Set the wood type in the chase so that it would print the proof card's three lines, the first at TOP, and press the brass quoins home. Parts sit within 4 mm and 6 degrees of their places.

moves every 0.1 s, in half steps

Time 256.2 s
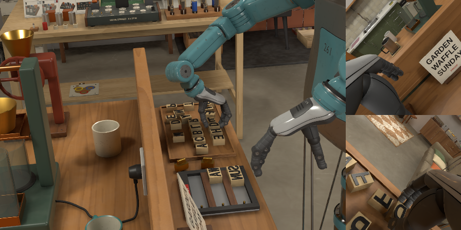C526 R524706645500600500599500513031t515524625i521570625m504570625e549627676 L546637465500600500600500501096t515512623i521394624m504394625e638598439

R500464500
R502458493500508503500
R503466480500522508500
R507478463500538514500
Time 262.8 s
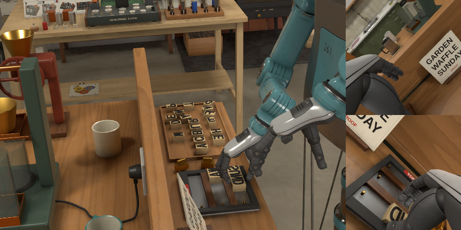C526 R534701558501600501400501491041t515519625i521575626m503575626e569663633 L546637465500600500600500501096t515512623i521394624m504394625e638598439

R495474544
R491488569
R489498587e501486588
R489500599500498500500e502476600
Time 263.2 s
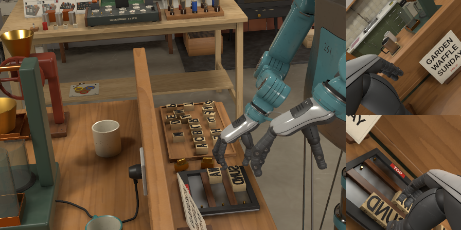C526 R533698572500600501400501491041t515519625i521575626m503575626e569661646 L546637465500600500600500501096t515512623i521394624m504394625e638598439

R489500602e507468606
R489500604e511460605
R489500604e514450605
R487500606500498500500e514438602
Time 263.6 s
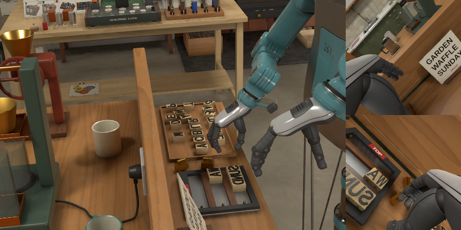C526 R531698591500600501401500490041t515519625i521575626m503575626e571653668 L546637465500600500600500501096t515512623i521394624m504394625e638598439

R487500606e514428599
R489500604
R487500603500498500500
R487500603
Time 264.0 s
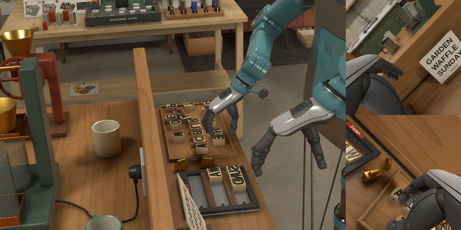C526 R528698616500600500401500488041t515519625i521575626m503575626e575636688 L546637465500600500600500501096t515512623i521394624m504394625e638598439

R487500606
R487500606
R487500606500498500500
R489500604
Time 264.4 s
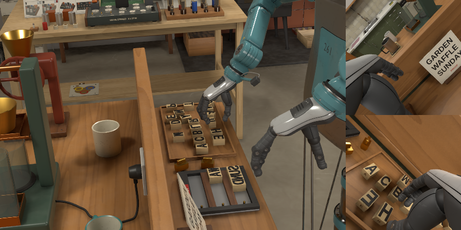C526 R526698636500600500401500488041t515519625i521575626m503575626e576613700 L546637465500600500600500501096t515512623i521394624m504394625e638598439

R487500603
R487500603
R487502603500498500500
R490506597
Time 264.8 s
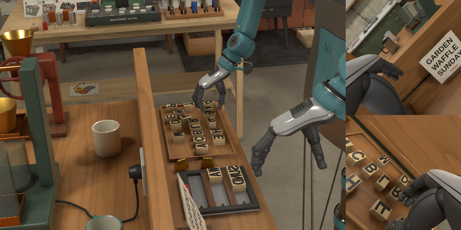C526 R523698661500600500401500486041t515519625i521575626m503575626e575594702 L546637465500600500600500501096t515512623i521394624m504394625e638598439

R492512585
R493516565
R496514542
R498508518500500500500
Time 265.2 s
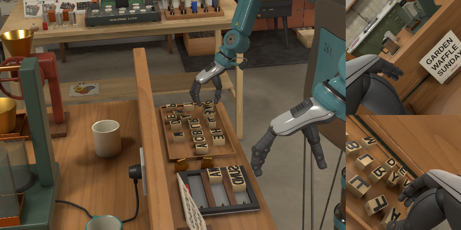C526 R521701675500600500401500486041t515519625i521575626m503575626e575591702 L546637465500600500600500501096t515512623i521394624m504394625e638598439

hold
hold
R500514500
R501526501500498500500
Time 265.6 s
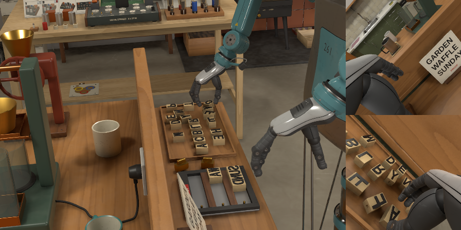C526 R521702676500600500401500486041t515519625i521575626m503575626e575592702 L546637465500600500600500501096t515512623i521394624m504394625e638598439

R501526501
R501518499
R501510499
hold
